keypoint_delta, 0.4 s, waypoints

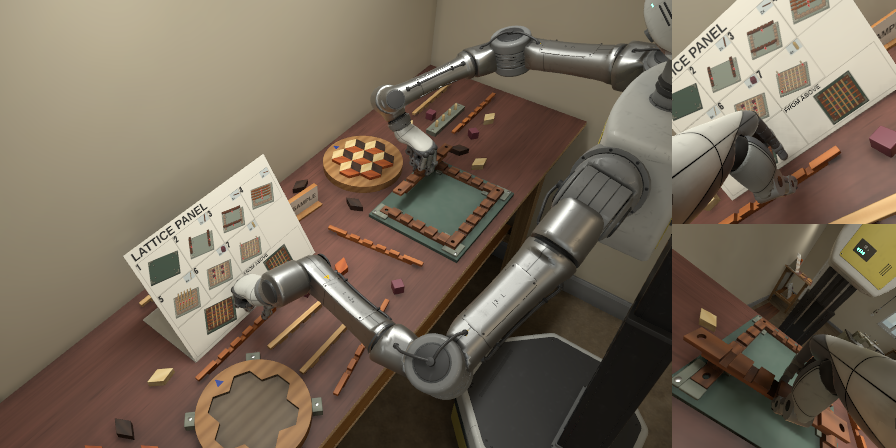R 223 1089 1279, 5 100 -4, 79 -7 -61, 10, tips 16 32 133, 17 69 135, 7 48 68, -11 47 60. L -204 1108 811, -4 100 3, 78 5 -62, 15, tips 15 -29 134, 16 -72 136, 7 -47 81, -11 -44 72. Base. Camera 1966, -1 71 70, 100 2 0

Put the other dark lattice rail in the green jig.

R467518484507500495490502508t504542479i509455476r500499501 L500500499504500498497500504t500500500i500499500m500500499r500500500 B500500500
